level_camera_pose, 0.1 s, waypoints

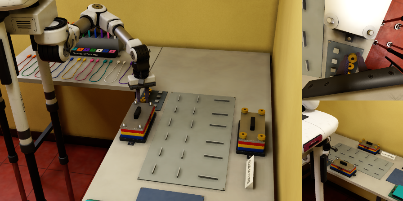R -71 900 1523, 0 100 0, -97 0 -26, 24. Base. Camera 929, -2 51 86, 100 4 0
R482725631500600500403500474024 B500500500

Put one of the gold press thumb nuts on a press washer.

R482717631500600500436500423000
